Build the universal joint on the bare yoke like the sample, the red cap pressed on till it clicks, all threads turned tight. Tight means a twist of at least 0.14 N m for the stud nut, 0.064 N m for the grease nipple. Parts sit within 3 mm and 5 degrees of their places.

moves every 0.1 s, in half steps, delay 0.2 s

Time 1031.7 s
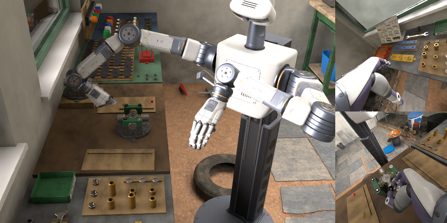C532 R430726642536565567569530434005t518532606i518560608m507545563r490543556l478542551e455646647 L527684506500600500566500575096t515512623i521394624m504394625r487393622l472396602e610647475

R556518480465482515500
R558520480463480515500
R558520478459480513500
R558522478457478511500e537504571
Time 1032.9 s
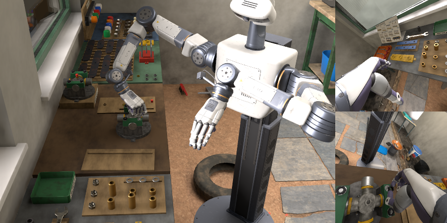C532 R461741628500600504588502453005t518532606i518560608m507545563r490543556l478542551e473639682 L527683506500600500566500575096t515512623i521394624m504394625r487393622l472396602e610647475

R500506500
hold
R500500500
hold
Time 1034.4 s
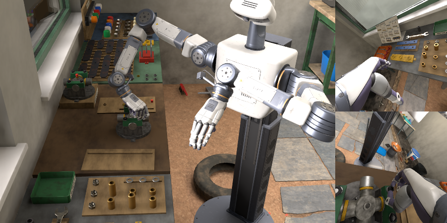C532 R463745628501600500589499455005t517532606i518560607m507545563r490543556l478542551e473642683 L527683506500600500566500575096t515512623i521394624m504394625r487393622l472396602e610647475

R498502500500600500500
R500502502500600500500
R500502502500602500500
R500500502500594500500
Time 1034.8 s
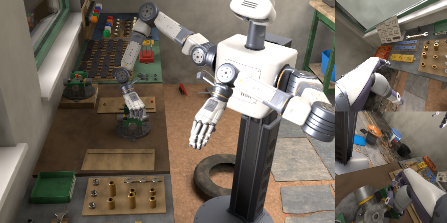C532 R463745628501600499552499415005t518532606i518560607m507545563r490543556l478542551e477635684 L527683506500600500566500575096t515512623i521394624m504394625r487393622l472396602e610647475

R500498500500560500500
R502496500
R500496498500504500500
R500496498
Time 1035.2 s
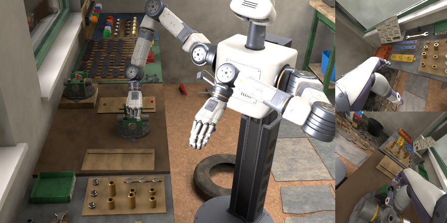C532 R462745628501600498501498400005t517532606i518560607m507545563r490543556l478542551e484630690 L527683507500600500566500575096t515512623i521394624m504394625r487393622l472396602e610647475

hold
hold
R500502498502500502500t500503499i501496498
R502506500504500502500t500500499i500499500
R515506509504498500500t500498500i500502500
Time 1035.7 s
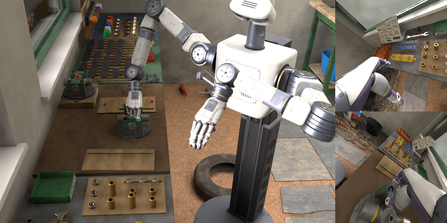C532 R462745628501600498500498400005t517532607i518560607m507545563r490543556l478542551e485630690 L527683506500600500566500575096t515512623i521394624m504394625r487393622l472396602e610647475

R523506518502494500500
R489502515500492500500
R452500504500492500500
R451502482502492500500
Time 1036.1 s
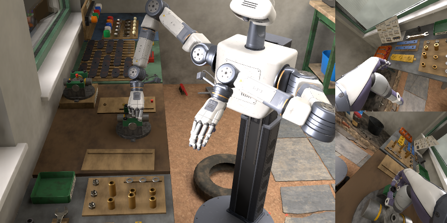C532 R465745629500600500502500400009t517531607i518563608m507545563r490543556l478542551e485629690 L527684506500600500566500575096t515512623i521394624m504394625r487393622l472396602e610647475

R485502467500492500500
R530502474500492500500m500499503r500499502l500499502
R560498497500494500500i499501500m500499506r500499504l500499503
R550496522500492500500t502501499m500500506r500499503
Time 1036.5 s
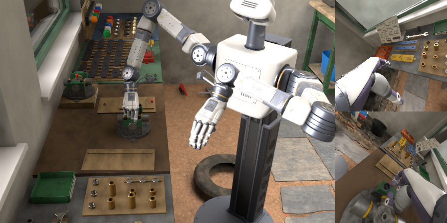C532 R458746626500600500509500400008t517530607i518562607m507545563r490543556l478542551e481631687 L527684506500600500566500575096t515512623i521394624m504394625r487393622l472396602e610647475

R524498532498492498500i500501500m500500505
R470500522500494500500t503502498r500500502l500500502
R440502497500492500500t501501500m500500503r500500503
R452502474500492500500r500500503
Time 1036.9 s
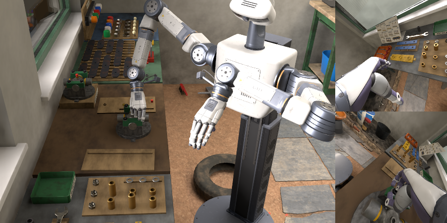C532 R466745630500600500514500401008t517530606i518563608m507544569r490542559l478541553e484629689 L527683507500600500566500575096t515512623i521394624m504394625r487393622l472396602e610647475

R487502465500492500500t499500500m500500502l501500502
R536500479500492500500t499500500i500499500r500500502
R562498505500494500500m500500501r500500502
R546498530500492500500l500500502e523492518
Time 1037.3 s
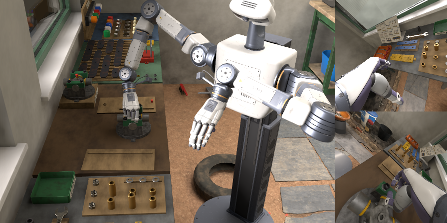C532 R458746626500600500520500402008t518531606i518563608m507544572r490542562l478540556e479631686 L527684506500600500566500575096t515512623i521394624m504394625r487393622l472396602e610647475

R519500534500492498500t507502499r500499501
R469498518500492502500r500499501
R440500491500492500500m500500501r500499501l500499501
R454502468500494500500
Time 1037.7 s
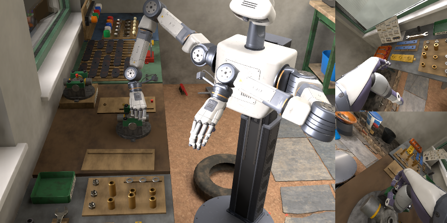C532 R466746630500600500525500403008t517531607i518563608m507544573r490541565l478540558e483630688 L527683507500600500566500575096t515512623i521394624m504394625r487393622l472396602e610648475

R491504463502494500500t499500500r500500501
R537502483500492500500l501499501
R561498511500492500500
R542496533500492500500
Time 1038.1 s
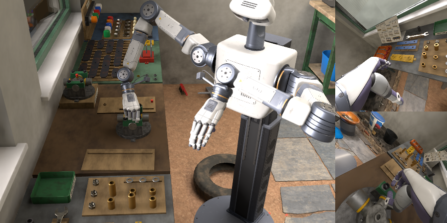C532 R459746625500600500531500405007t518531606i518563608m507544574r490540566l478539559e478633685 L527684506500600500566500575096t515512623i521394624m504394625r487393622l472396602e610647475

R515498537498492498500t507502499
R467500513500494500500t504502498
R443500484500492500500t501500499
R459502465500492500500
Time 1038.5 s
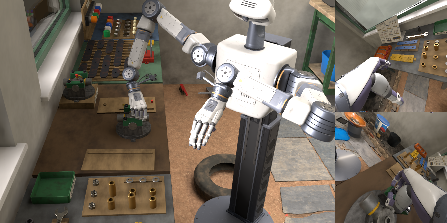C532 R465745630500600500536500407008t517531607i518563608m507544574r490540566l479539560e481630687 L527683507500600500566500575096t515512623i521394624m504394625r487393622l472396602e610647475

R495504463500494500500
R539502487500494500500
R559498519500492500500
R539496537500492500500t501500500
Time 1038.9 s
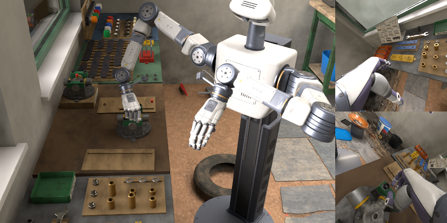C532 R459746625500600500542500409008t518531606i518563608m507544574r490540566l479539560e477634685 L527684506500600500566500575096t515512623i521394624m504394625r487393622l472396602e610647475

R511498537500492498500t505502499
R463498509500492500500
R444500478500492500500e480532496
R463502461500494500500
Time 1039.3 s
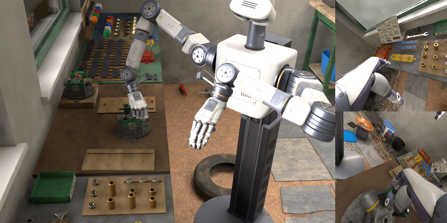C532 R465745631500600500547500412008t517530606i518563608m507544574r490540566l479539560e480631686 L527683507500600500566500575096t515512623i521394624m504394625r487393622l472396602e610647475

R501504464502494500500
R541502491500492500500
R556496524500492500500
R533496541500492500500t501501500
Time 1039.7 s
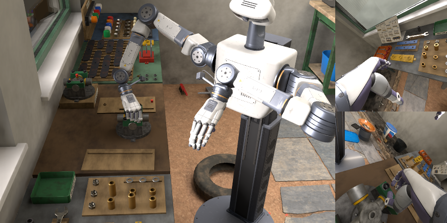C532 R459746624500600500552500414008t518531606i518563608m507544574r490540566l479539560e476636685 L527684506500600500566500575096t515512623i521394624m504394625r487393622l472396602e610647475

R505500537498492498500t505503499
R461500507500494502500t502502499
R448502474500492500500t500501500
R469502458500492500500
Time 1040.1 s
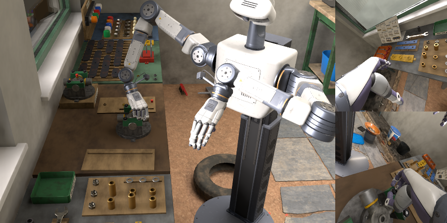C532 R465745631500600500557500418008t517531607i518563608m507544574r490540566l479539560e479633686 L527683507500600500566500575096t515512623i521394624m504394625r487393622l472396602e610647475

R505502462500492500500t499500500
R540500495500492500500t500499500
R552498530500494500500
R525498540500494500500
